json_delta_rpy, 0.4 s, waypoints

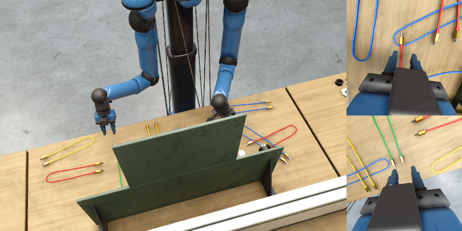R 295 -491 133, 26 -5 -96, -18 -98 0, 37. L 386 129 68, 4 33 -94, 100 -1 4, 37. Base. Camera 1215 -311 1473, -57 10 -82, 24 97 -6

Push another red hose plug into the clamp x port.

{"right": {"position": {"x": -0.3, "y": 0.1, "z": 0.1}}, "left": {"position": {"x": -1.7, "y": 0.8, "z": -3.3}, "rotation": {"roll": 0.5, "pitch": 0.5, "yaw": 0.5}}}
